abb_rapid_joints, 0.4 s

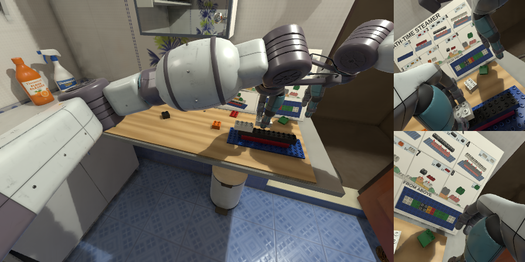R joints 149 52 -110 100 69 -70 69, 852 -298 102, 0 0 -100, 96 -30 0, 58, tips 21 19 153, 34 97 154, 9 97 155. L joints 120 20 -73 109 49 -97 76, 732 -118 106, 6 -3 -100, -100 8 -6, 25, tips 21 -34 153, 33 -79 154, 9 -80 154. Torso joints 278. Base. Head 11 38. Camera 263 17 390, 77 16 -61, 20 -98 0
T_ROB_R: MoveAbsJ [149.2,52.3,-110.5,100.1,68.9,-70.0,69.5], vmax, fine, tool0;
T_ROB_R: g_MoveTo 58.0;
T_ROB_R: Set_thumb [21.1,18.7,153.1];
T_ROB_R: Set_index [33.9,96.9,154.5];
T_ROB_R: Set_middle [8.9,97.2,154.5];
T_ROB_L: MoveAbsJ [120.3,20.0,-72.9,109.4,49.4,-97.2,75.9], vmax, fine, tool0;
T_ROB_L: g_MoveTo 25.2;
T_ROB_L: Set_thumb [21.2,-33.6,152.6];
T_ROB_L: Set_index [33.4,-78.6,154.4];
T_ROB_L: Set_middle [9.1,-79.8,153.8];
Set_torso [278.3];
Set_base [0.0,0.0,0.0];
Set_head [11.3,37.8];

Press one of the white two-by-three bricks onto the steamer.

T_ROB_R: g_MoveTo 57.9;
T_ROB_R: Set_thumb [21.2,18.4,152.7];
T_ROB_R: Set_index [34.0,97.0,154.5];
T_ROB_R: Set_middle [9.0,96.7,154.5];
T_ROB_L: MoveAbsJ [119.1,20.1,-73.3,109.3,48.6,-96.5,76.0], vmax, fine, tool0;
T_ROB_L: g_MoveTo 10.5;
T_ROB_L: Set_thumb [25.5,-68.4,140.1];
T_ROB_L: Set_index [31.0,-60.7,147.9];
T_ROB_L: Set_middle [8.1,-64.2,147.1];
Set_base [0.1,0.1,0.0];
